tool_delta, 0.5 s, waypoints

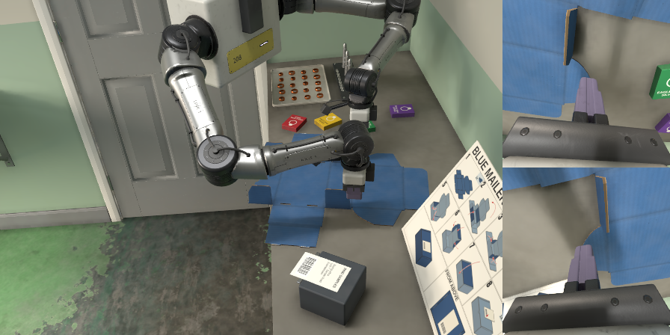R 174 871 1032, 1 100 5, 22 -5 97, 0. L 232 871 1300, -1 100 -5, 21 5 98, 0. Base. Camera 1776, -6 59 80, 99 11 0

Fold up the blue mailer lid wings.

R424457559506499500500 L425543559495500500500 B500500500
